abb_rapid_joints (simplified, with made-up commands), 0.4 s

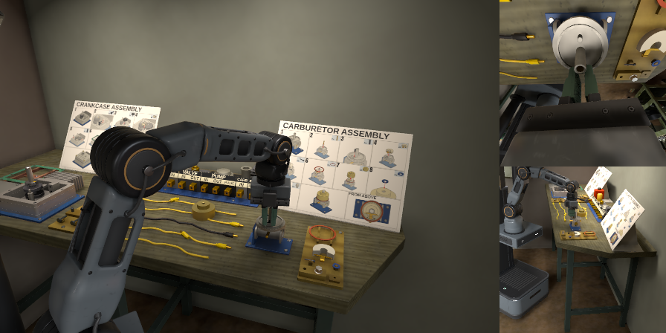R joints -13 17 88 -1 75 -39, 510 98 101, 0 -1 -100, 78 -62 1, 10. Torso joints 305. Base. Camera 92 -457 514, 50 78 -37, 85 -53 2
MoveAbsJ [-12.5,16.8,87.8,-0.6,75.3,-39.0], v10, fine, tool0;
g_MoveTo 10.3;
Set_torso [305.3];
Set_base [0.0,0.0,0.0];

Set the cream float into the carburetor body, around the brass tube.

MoveAbsJ [-12.0,15.9,87.7,-0.3,76.2,-39.6], v30, fine, tool0;
